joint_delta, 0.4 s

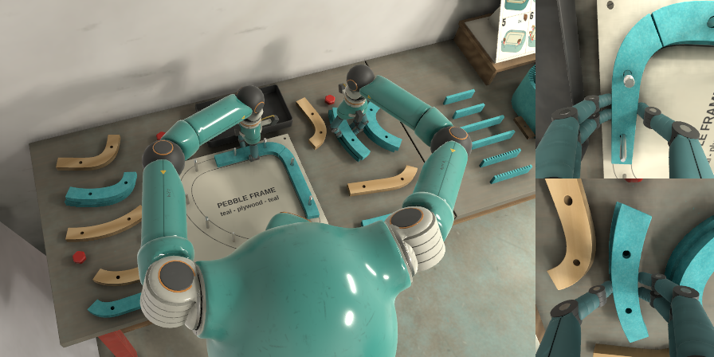R joints 65 59 -54 79 -103 86 -67, 535 -329 36, 0 -1 -100, 14 -99 1, 30, tips 0 -23 145, 12 24 147, -12 24 147. L joints 92 18 -80 60 -95 79 -115, 530 -29 37, 0 0 -100, -100 -8 0, 29, tips 0 23 145, 12 -23 146, -12 -23 146. Torso joints 471. Base. Camera -304 185 1325, 49 -16 -86, -25 -97 4

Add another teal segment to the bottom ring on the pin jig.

R529522512547525546519485t500514496i500490497m500490497 L500500500500500500500502t500501500i500498500m500498500
